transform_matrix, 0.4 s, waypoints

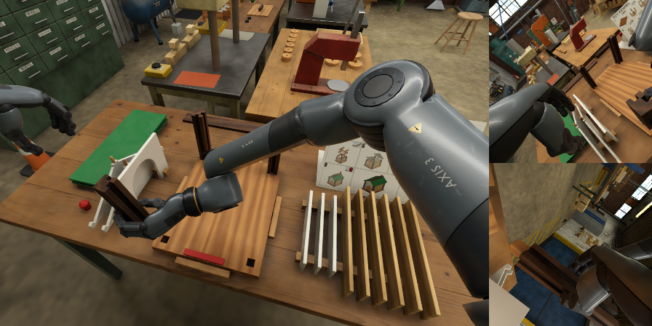R 405 257 215, 40 90 -14, -91 39 -9, 27, tips 17 26 123, 26 69 125, 6 69 124, -15 69 121. L 476 385 381, 0 0 -100, -91 42 0, 48, tips 17 -14 123, 26 -79 125, 6 -79 124, -15 -79 121. Base. Head 0 49. Camera 129 0 700, 66 0 -75, 0 -100 0
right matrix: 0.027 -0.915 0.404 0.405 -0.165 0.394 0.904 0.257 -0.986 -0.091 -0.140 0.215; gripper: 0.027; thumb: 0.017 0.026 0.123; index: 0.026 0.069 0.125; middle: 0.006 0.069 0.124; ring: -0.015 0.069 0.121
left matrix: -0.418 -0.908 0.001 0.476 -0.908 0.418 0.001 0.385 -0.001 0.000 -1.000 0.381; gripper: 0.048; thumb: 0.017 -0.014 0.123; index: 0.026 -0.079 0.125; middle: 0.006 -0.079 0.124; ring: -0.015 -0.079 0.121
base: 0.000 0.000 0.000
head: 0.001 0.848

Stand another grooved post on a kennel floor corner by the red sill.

right matrix: 0.126 -0.920 0.370 0.399 -0.230 0.336 0.913 0.254 -0.965 -0.200 -0.169 0.169; gripper: 0.013; thumb: 0.021 0.064 0.107; index: 0.024 0.044 0.116; middle: 0.006 0.056 0.119; ring: -0.015 0.061 0.118
left matrix: -0.417 -0.909 -0.004 0.475 -0.909 0.417 -0.005 0.384 0.006 0.001 -1.000 0.381; index: 0.027 -0.080 0.124; ring: -0.016 -0.079 0.121
head: -0.007 0.848
